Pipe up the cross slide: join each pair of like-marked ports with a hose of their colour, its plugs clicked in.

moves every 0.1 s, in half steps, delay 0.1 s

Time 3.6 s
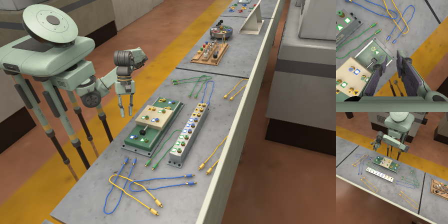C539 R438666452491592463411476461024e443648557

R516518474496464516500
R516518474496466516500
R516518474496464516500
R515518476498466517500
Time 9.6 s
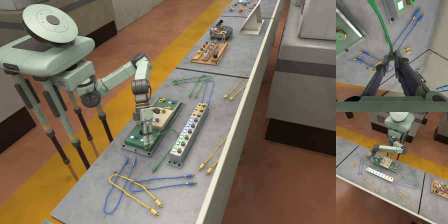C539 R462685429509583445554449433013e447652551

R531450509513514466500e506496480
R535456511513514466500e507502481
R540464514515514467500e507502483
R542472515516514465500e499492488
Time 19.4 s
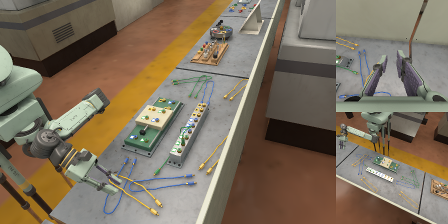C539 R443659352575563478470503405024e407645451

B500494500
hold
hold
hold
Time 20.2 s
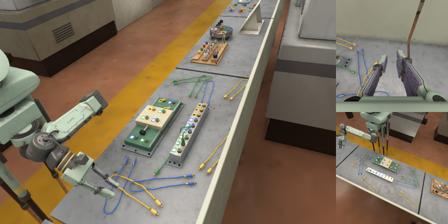C539 R442659350575563478470502405024e406645449

R509510518477488526500
R510512523477488526500
R511516531478488529500
R512522538480488530500
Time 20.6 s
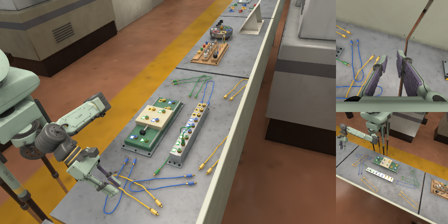C539 R443661353565571473479483404024e408651453

R517526545481486528500
R520530553481486528500
R521536560481486528500
R523542568483486529500
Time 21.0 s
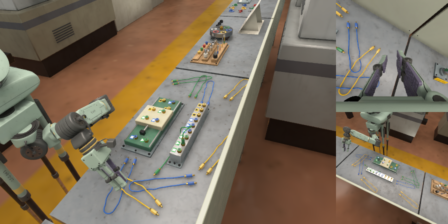C539 R447667364549580466496464407024e408664464

R525546574484486530500
R526548579484484530500
R527550582485484533500e482562547
R528550580485484533500e484560539
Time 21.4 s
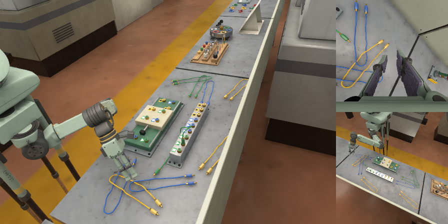C539 R452675378537585461513454412024e406674473

R527548577488484532500e481554533
R527548577489484530500
R526550572490484533500
R525542565490484533500
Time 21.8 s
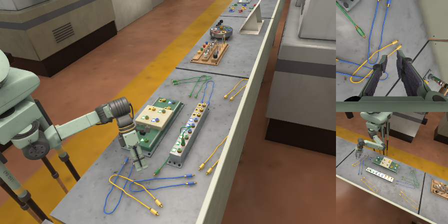C539 R458686395521587456534451420024e402686481

R519542555491484531500
R519540550492484532500e493508510
R517538541493484535500e493492510
R516534533494484533500e499494502
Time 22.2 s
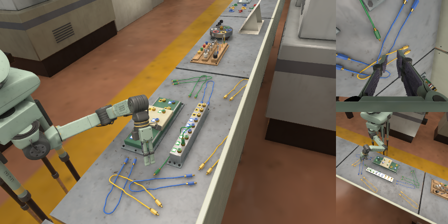C539 R463696408503587450557458429024e399690484

R516536526494484533500e506504492
R514538516495486531500e504502493
R511540510497490523500e501496498
R507538504498494512500e499500502
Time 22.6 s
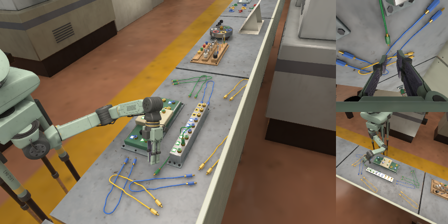C539 R466703413489584446571469437024e400690483

R504524502e499504502
R502508501
hold
hold
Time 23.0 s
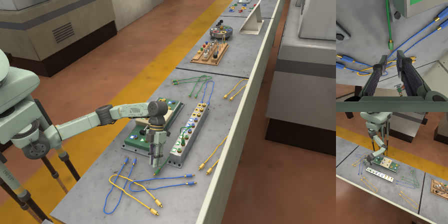C539 R467708414486582445575472439024e400691483

R505524498
R511546497503498499500
R511548497
R506534497
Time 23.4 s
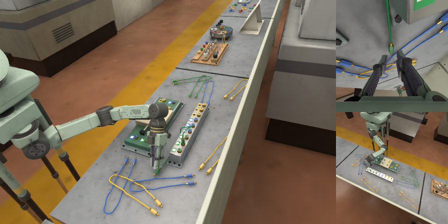C539 R468713413487583446575473440024e400693483

R503522499
R503514499
hold
hold
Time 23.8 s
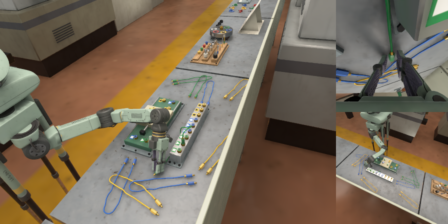C539 R469718413487583446575473440024e400695483

R500502500500500500476
hold
hold
hold
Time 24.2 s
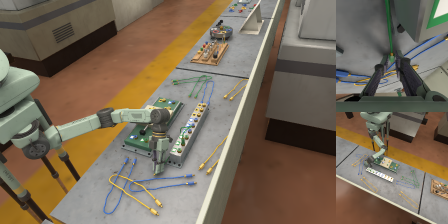C539 R469719413487583446575473440016e400695483

hold
hold
hold
hold
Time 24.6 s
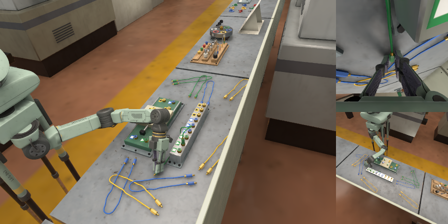C539 R469719413487583446575473440015e400695483

hold
hold
R500476500
R499450502
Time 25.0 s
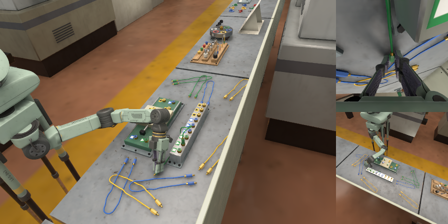C539 R469718413487583446575473440014e400695483

R496424503505500494500
R495410502511500488500
R494400503517500484500
R495394506520500483500
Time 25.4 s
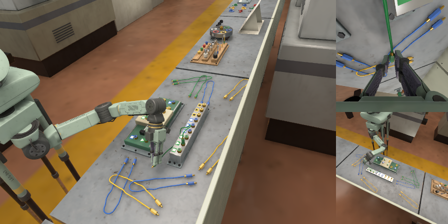C539 R468699414493588452573472438014e400682483

R492392507520502483500e488402496
R490392511521502482500e486398493
R490396515521500482500e482410491
R489396517522500480500
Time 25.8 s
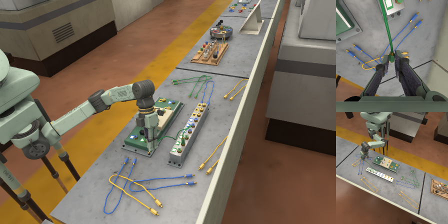C539 R466678415504594465569472433014e399666482

R486400522523500478500
R483402529525500477500
R479414536528502476500
R479432541530502477500
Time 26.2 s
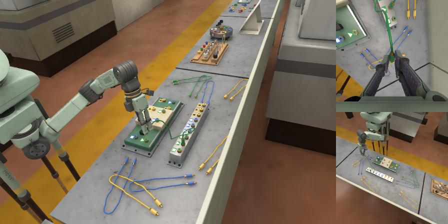C539 R463655422521596484564474428014e391646480

R479452545530500477500
R476470546528500476500e466484525
R476490546528502476500e475510534
R477508549530502477500e473516538
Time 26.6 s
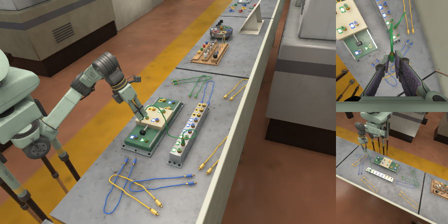C539 R458648432539592504559479422014e384642486

R478524547529500479500e472522542
R480540544530500477500e468524544
R481554537530500477500e466522543
R482566534529500479500
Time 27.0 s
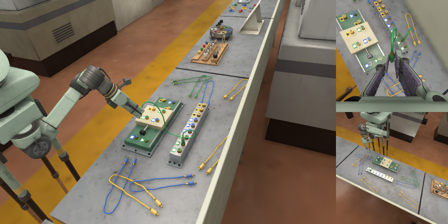C539 R453656441554581524556487418014e377646495

R485576528529500479500
R490584524531498480500
R493590519531498480500
R493594517529500479500
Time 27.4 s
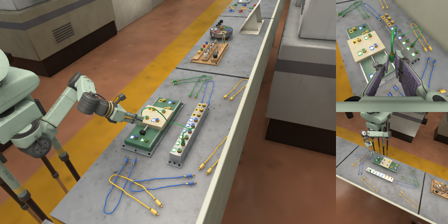C539 R451674447565564541555497417014e371650501

R496584512525500482500
R498576508522500484500
R502562505514500491500
R503548504
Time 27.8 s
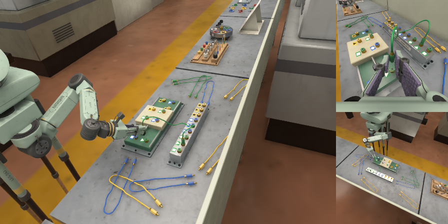C539 R450691449572549550555504417014e373653502

R501528503
hold
hold
hold
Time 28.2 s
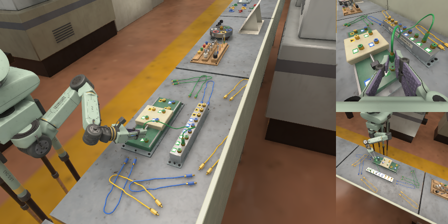C539 R451694449572549550555504417014e373654502

R490502520496500498500
R479508536495500497500
R483520529495500497500
R494530511
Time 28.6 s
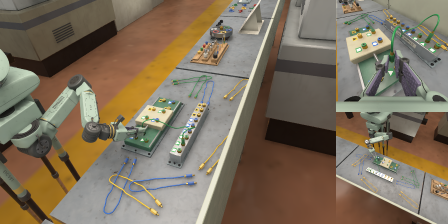C539 R448696454572549548555500416014e367657507

R502530496
R505518491
R509508482
R515502476
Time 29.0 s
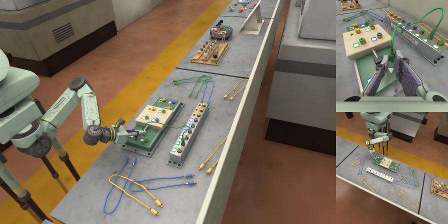C539 R448701453572549548555501417014e369659506

R513500480
R506498488
R503500495
R501502498
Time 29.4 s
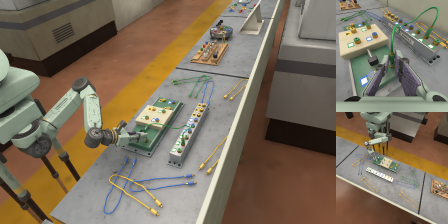C539 R450700449572550548555500417014e374659503

R500510500
R500516500
R500518500
R502522501498500504500
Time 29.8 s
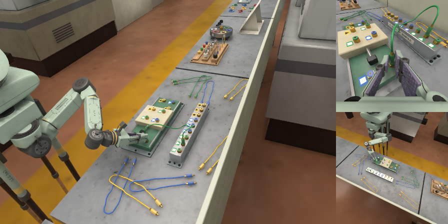C539 R450702449573549548555500417014e375660503

R502522501497500505500
R504524502496500507500
R504528502495500509500
R504530502
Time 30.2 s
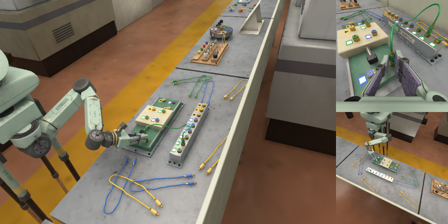C539 R450703450572549549556501417014e375660503

R504530500494500508500
hold
hold
hold
